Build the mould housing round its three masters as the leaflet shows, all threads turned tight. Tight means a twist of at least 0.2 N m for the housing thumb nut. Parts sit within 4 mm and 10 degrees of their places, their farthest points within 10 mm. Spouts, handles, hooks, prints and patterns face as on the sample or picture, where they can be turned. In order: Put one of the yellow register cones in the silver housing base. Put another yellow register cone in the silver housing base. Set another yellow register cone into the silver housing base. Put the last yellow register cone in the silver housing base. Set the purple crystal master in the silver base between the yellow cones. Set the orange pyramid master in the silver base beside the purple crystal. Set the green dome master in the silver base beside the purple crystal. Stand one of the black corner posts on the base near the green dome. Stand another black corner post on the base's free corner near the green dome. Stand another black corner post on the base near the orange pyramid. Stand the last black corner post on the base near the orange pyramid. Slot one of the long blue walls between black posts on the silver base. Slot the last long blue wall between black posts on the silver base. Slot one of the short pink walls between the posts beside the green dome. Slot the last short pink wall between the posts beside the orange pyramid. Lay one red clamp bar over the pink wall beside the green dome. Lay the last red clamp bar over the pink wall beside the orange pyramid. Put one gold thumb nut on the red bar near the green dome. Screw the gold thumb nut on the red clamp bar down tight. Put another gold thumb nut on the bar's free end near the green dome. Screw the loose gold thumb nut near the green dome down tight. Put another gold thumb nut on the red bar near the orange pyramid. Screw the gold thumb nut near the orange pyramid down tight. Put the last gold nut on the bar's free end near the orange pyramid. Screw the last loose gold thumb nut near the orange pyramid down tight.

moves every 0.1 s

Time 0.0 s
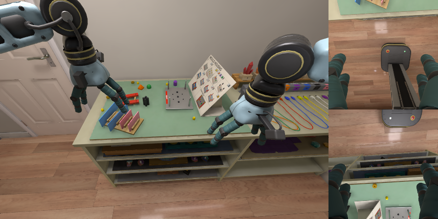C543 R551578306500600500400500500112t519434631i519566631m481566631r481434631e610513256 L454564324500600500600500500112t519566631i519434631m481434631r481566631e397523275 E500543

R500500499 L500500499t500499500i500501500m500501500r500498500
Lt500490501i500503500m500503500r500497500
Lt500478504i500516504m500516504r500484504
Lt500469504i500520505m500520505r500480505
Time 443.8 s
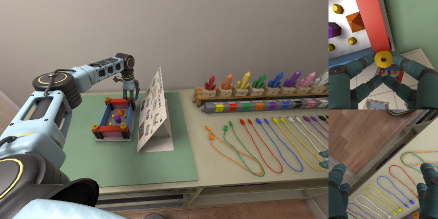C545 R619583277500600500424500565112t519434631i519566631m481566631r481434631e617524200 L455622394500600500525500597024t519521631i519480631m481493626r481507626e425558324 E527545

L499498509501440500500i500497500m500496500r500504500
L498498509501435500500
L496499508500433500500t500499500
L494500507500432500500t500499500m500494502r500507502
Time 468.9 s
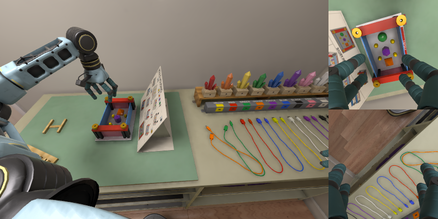C545 R619583277500600500424500565112t519434631i519566631m481566631r481434631e617524200 L436589360499600500403499523055t518536631i519465631m481465631r481535631e393552298 E527545

hold
hold
hold
hold
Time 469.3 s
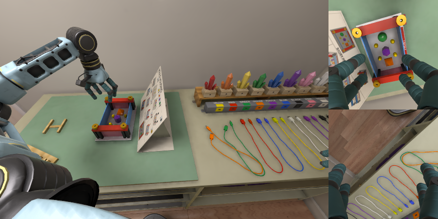C545 R619583277500600500424500565112t519434631i519566631m481566631r481434631e617524200 L436589360499600500403499523055t518536631i519465631m481465631r481535631e393552298 E527545

done
